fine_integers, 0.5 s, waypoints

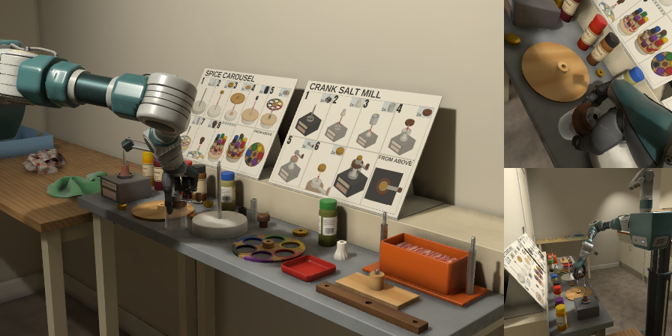R 440 -195 59, -1 -1 -100, 90 43 -1, 50, tips 16 10 124, 24 75 126, 7 75 125, -10 43 56, -22 42 51. Camera -644 -1472 569, 71 66 -24, 68 -73 0
43957,-19508,5888,-16723,-26532,167,5006,1562,1000,12437,2401,7480,12555,660,7531,12510,-1012,4265,5603,-2215,4220,5115

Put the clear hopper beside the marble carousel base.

43928,-19513,7459,-16837,-26490,209,6741,1516,41,12444,2423,8733,12572,660,8729,12533,-1012,4065,5803,-2215,4170,5315
